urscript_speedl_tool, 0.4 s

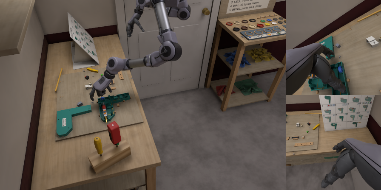R -79 796 1529, 26 82 -51, -91 39 16, 96, tips 15 -12 123, 26 105 124, 5 106 125, -16 106 122, -40 102 103. L -279 914 1000, -3 100 3, 86 1 50, 96, tips 15 12 123, 26 -106 124, 5 -106 125, -11 -40 66, -27 -37 59. Base. Camera 1846, -2 68 73, 100 4 0

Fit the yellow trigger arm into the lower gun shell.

speedl(in_tool([0.000, 0.000, 0.000, 0.00, 0.00, 0.00]), a=5) # right
rq_move(0) # right
set_thumb([0.000, 0.000, 0.000]) # right
set_index([0.000, 0.000, 0.000]) # right
set_middle([0.000, 0.000, 0.000]) # right
set_ring([0.000, 0.000, 0.000]) # right
set_little([0.000, 0.000, 0.000]) # right
speedl(in_tool([0.067, 0.010, -0.024, -0.02, 0.00, 0.52]), a=5) # left
rq_move(35) # left
set_thumb([0.000, -0.033, 0.003]) # left
set_index([-0.002, 0.022, 0.003]) # left
set_middle([0.000, 0.022, 0.000]) # left
set_ring([0.000, 0.000, 0.000]) # left
set_little([0.000, 0.000, 0.000]) # left
set_base([0.000, 0.000, 0.000])
